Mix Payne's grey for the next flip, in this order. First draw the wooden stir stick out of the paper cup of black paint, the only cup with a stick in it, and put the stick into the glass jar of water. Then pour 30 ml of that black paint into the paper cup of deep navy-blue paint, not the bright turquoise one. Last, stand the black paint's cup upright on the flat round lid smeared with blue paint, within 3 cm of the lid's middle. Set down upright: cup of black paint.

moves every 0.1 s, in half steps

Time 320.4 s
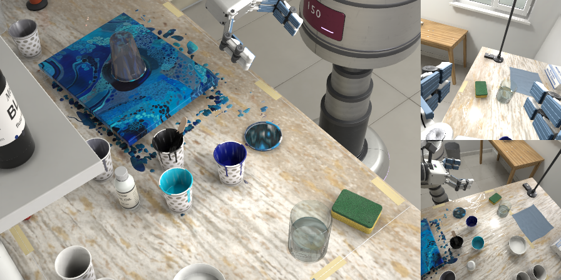C551 R523698467563539433426503432120e531613539

R500500500500500500460
R496502501501502502460
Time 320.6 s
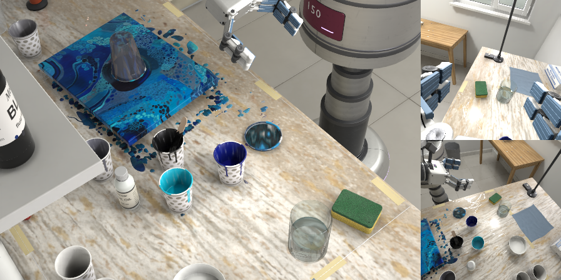C551 R523698467563539433426503433119e531613539

R488506505500504506460
R478514510502510513460
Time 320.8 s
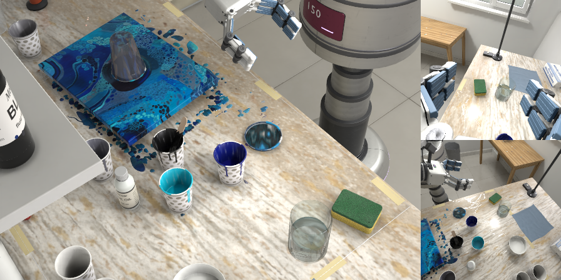C551 R522699467561541432425502434106e531613539

R464524514504514520460
R451534519507518531460
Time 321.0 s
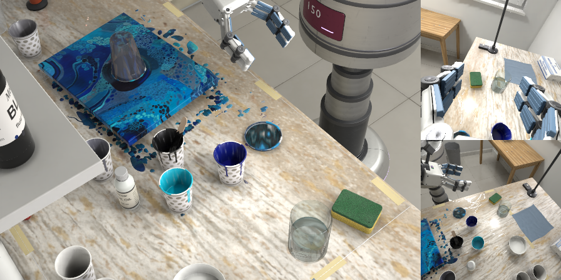C551 R518701469554547430422497438088e532612541

R435544522509522540462
R422552529513524548500
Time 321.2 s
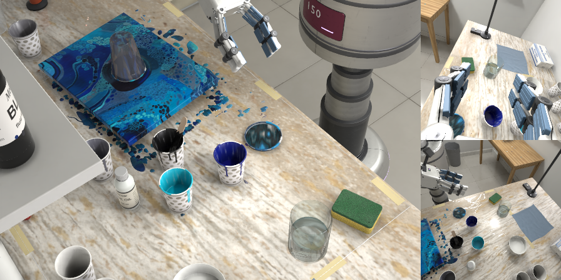C551 R511706471540556427418486444069e533610543

R412558536518526553500
R405562538523524557500
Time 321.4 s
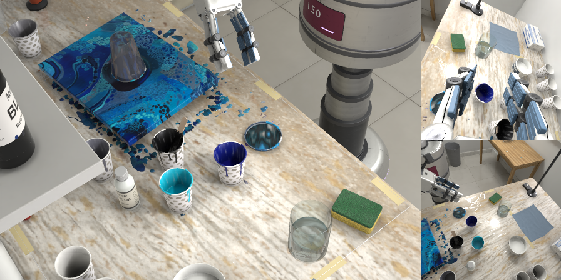C551 R502712475522566428417474450055e535608545

R403564538528518559500
R409568533530514555500
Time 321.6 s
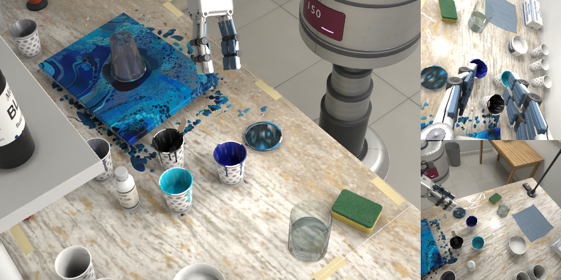C551 R492718479504575434421463452055e536607545

R417572525529512548500
R432572517526508537500
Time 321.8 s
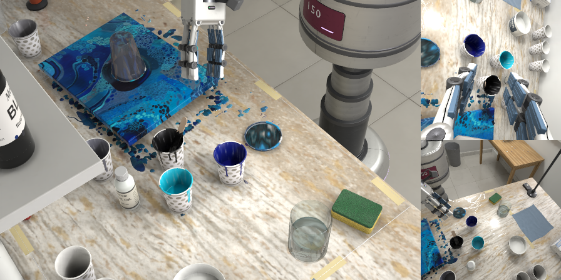C551 R484726481490581442425455451055e535608543

R445568511521506529500
R462562503515504519500
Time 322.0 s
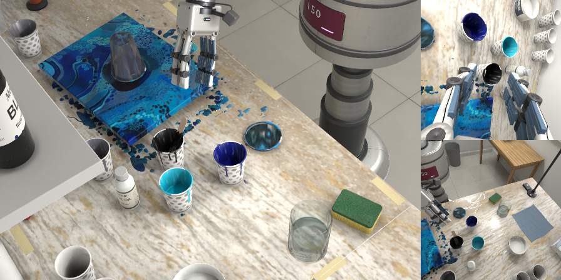C551 R479732482482583447428452449055e532611541

R476552497509502511500
R488538492505500506500
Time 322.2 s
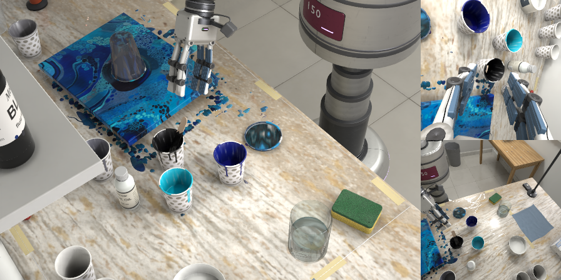C551 R477737482479584450430452448055e530615538

R494526492
R497514495
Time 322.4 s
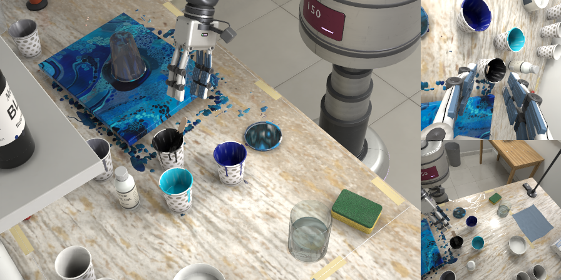C551 R476740481479584450430451448055e529617537

hold
hold
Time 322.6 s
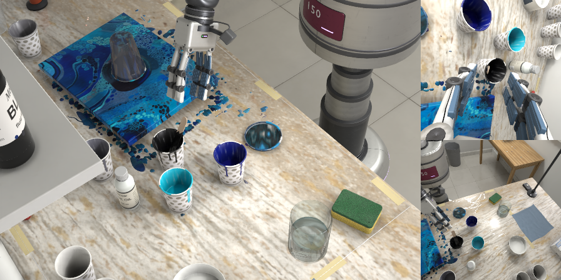C551 R476740481479584450430451448055e528617536

R500502500
R499506498
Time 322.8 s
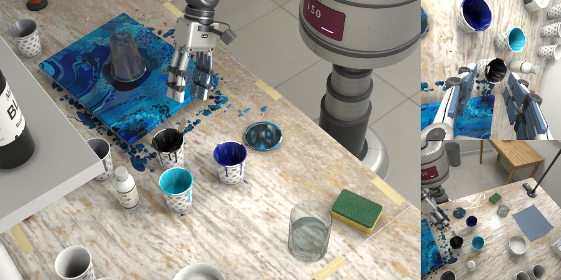C551 R476740481479584450430451448055e528617536

R497512495
R495520490
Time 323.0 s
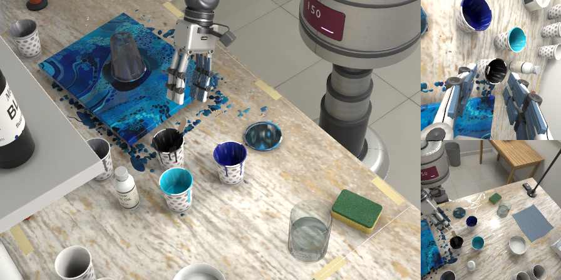C551 R476742480479584450430451448055e528618536

R493530488
R493538483
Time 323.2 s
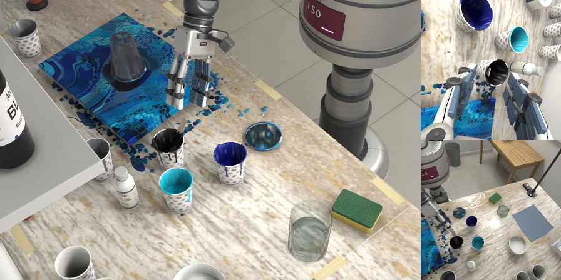C551 R475745479479584450430451448055e526621534

R489542480
R490542478
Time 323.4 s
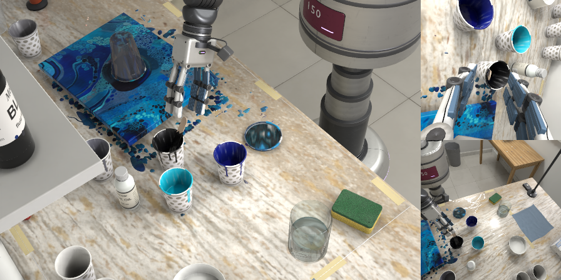C551 R474749477479584450430451448055e524624532

R491538481
R493530483
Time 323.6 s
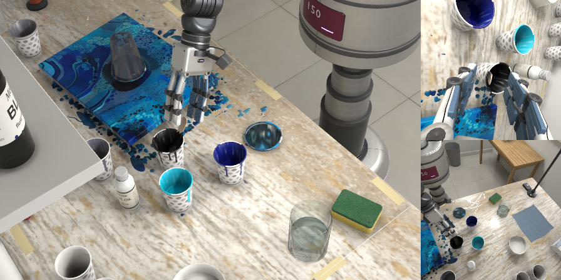C551 R473753475479584450430452448055e523628530

R494524486
R495516488
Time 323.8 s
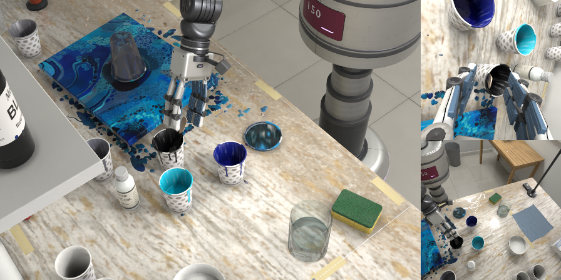C551 R473755473479584450430451448055e522630529

R496510493
R497504497
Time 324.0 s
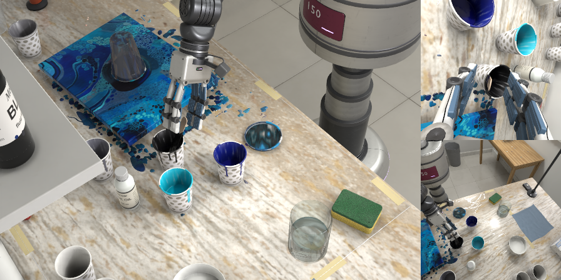C551 R472756473479584450430451448055e521632528

R500502500
hold
